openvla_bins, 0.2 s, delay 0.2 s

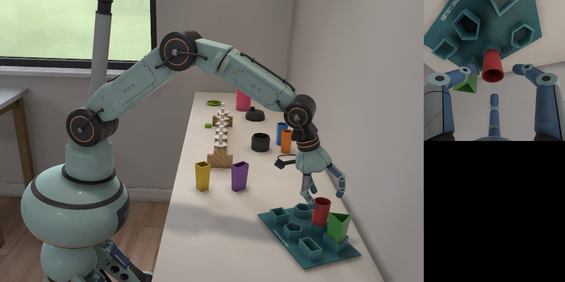R 302 150 1119, 30 90 32, 68 -44 58, 74, tips 0 -46 147, 39 23 147, -39 23 146. Base. Camera 673, 3 -93 -38

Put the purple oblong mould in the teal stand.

115 117 141 128 156 136 140 128 128 128 128 128 128 128 128 128 128 128 128
